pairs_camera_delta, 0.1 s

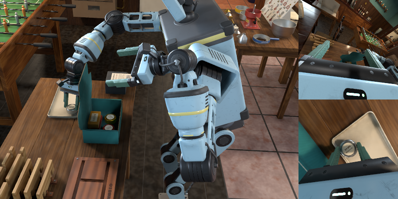R -387 34 1575, -14 94 31, -93 -23 28, 52. L -99 -96 954, -91 4 41, 21 -81 55, 110. Base. Camera 1002, 4 -81 -59

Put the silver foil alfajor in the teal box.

R: position x=-1 y=-32 z=-13 rotation rx=-0.1 ry=+1.0 rz=+0.8 grip=-3 | L: position x=+0 y=+0 z=+0 | base forward=+0 left=+0 turn_left=+0.0
